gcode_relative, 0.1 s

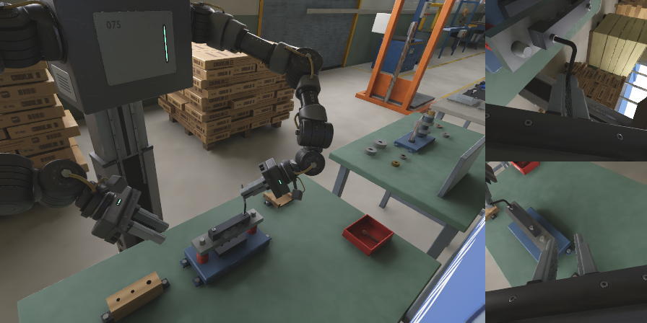R 459 -203 217, 58 55 -60, 69 -73 0, 24. L 462 80 156, -54 -68 -50, -34 -37 87, 4. Base. Camera 828 -402 670, -52 65 -55, 75 66 6

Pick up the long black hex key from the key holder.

T2 G91 G1 X0.0 Y0.0 Z0.0 A0.0 B0.0 C0.0 S0.0
